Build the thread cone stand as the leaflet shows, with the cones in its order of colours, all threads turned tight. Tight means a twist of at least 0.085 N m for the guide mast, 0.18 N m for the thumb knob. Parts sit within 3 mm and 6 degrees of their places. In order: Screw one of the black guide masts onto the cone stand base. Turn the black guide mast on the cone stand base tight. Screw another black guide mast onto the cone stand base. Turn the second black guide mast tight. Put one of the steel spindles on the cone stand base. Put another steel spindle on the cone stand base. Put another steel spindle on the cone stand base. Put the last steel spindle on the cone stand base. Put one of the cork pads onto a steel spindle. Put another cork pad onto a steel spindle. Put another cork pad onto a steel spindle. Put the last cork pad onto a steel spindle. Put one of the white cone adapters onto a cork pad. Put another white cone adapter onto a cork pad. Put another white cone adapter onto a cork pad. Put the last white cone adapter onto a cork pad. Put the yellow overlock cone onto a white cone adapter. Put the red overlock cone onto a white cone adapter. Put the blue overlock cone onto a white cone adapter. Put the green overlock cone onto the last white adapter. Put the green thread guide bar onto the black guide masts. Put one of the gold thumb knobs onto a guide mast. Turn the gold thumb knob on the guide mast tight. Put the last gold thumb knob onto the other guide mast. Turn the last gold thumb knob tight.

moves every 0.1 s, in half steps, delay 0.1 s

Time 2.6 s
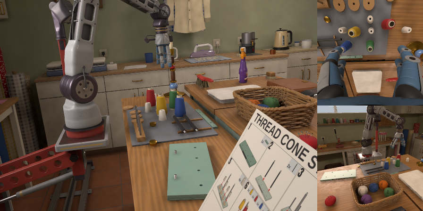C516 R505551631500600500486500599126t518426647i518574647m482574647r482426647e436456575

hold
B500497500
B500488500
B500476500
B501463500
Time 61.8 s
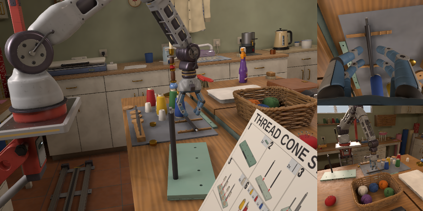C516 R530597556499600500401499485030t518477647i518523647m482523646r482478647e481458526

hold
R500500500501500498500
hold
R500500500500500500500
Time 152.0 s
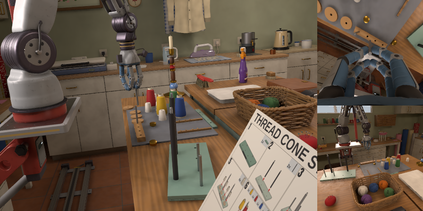C516 R471555547501600501562500422004t518491646i518510646m482505646r482494646e431414506

R554416418
R560424409498500500500
R564428401
R565434397
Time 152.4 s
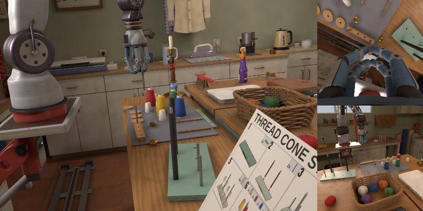C516 R482538531500600501562501422004t518491646i518510646m482505646r482494646e424410492

R567440397
R567450397
R569462396
R569480396
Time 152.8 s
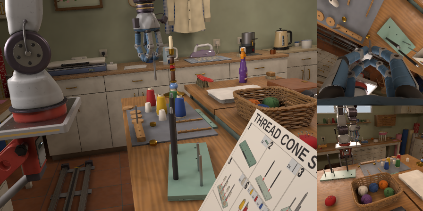C516 R495527510500600501562501422004t518491646i518510646m482505646r482494646e423409485

R569500398
R566522401
R563540404
R556560412
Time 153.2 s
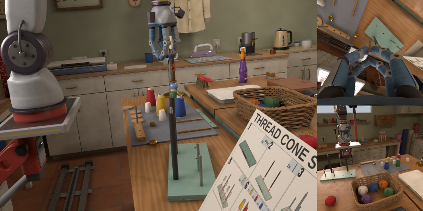C516 R509528490500600501562501422004t518491646i518510646m482505646r482494646e433411481

R551578423
R541596440
R532610455
R521620470
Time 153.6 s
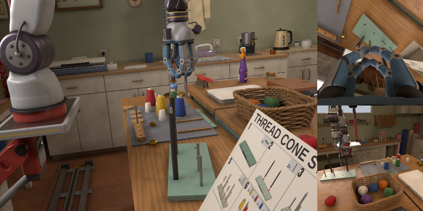C516 R518544476500600501562501422004t518491646i518510646m482506646r482494646e451418477

R514628480
R506630490
R503626497
R500606500
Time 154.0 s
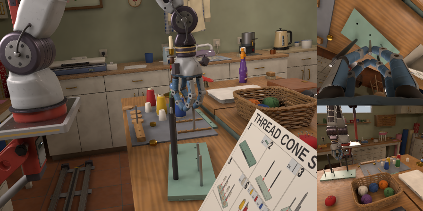C516 R521569472500600500562501422004t518491646i518510646m482506646r482494646e470430475

R500580500
R500550500
R500526500
R500508500
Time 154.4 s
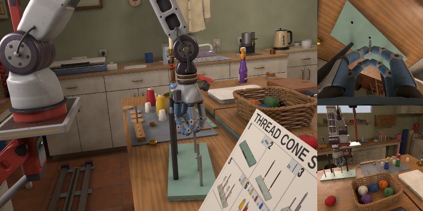C516 R521584472500600500562500422004t518491646i518510646m482505646r482494646e478437474

hold
R500500500
hold
hold
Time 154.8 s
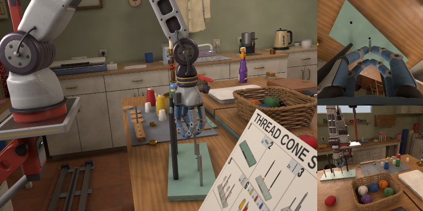C516 R521585472500600500562500422004t518491646i518510646m482505646r482494646e478437474

hold
R502502501
R503504503
R504510507
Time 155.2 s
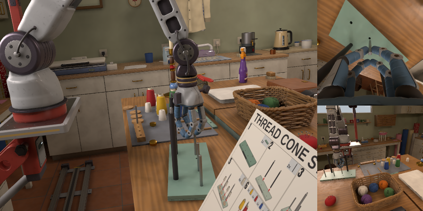C516 R521585472500600500562500422004t518491646i518510646m482505646r482494646e478438474

R504514509
R504514507
R500512502
R500510500
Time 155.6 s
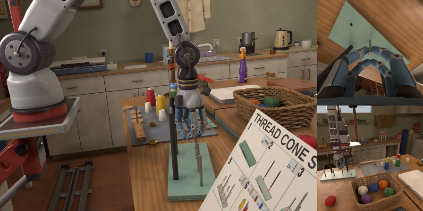C516 R522587473500600500562500422004t518491646i518510646m482505646r482494646e480440475

R498510499
R500510500
R500514500
R502512500
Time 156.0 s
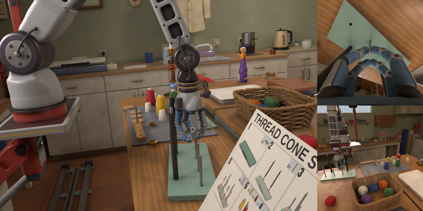C516 R521590473500600500562500422004t518491646i518510646m482505646r482494646e482441475

R500508500
hold
hold
hold
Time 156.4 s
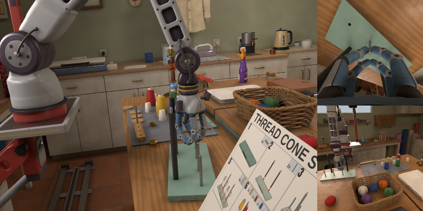C516 R522591473500600500562500422004t518491646i518510646m482505646r482494646e482442475

R500502500t500504498i500493498m500492497r500507497
Rt500502499i500498499m500497499r500503499
Rt500499500i500501500m500501500r500499500
hold
R500496500t500499500i500501500m500501500r500499500
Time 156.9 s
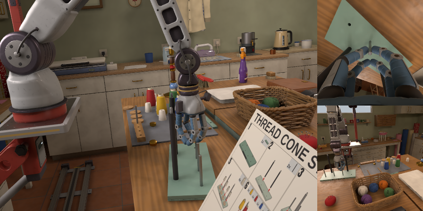C516 R522591473500600500562500422007t518489646i518512646m482507647r482492647e483442475

R500490500t500499500
R500470500t500497500i500503500m500503500r500497500
R500446500t500494500i500506500m500508500r500492500
R498414500t500495500i500505500m500509500r500492500
